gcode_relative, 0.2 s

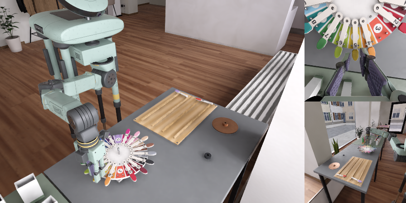R 713 -352 71, 0 0 -100, 96 29 0, 24. Base. Camera 1204 -535 690, -61 57 -55, 68 73 -1

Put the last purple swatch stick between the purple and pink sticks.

G91 G1 X-4.0 Y11.2 Z16.3 A0.0 B0.0 C0.5 S23.7
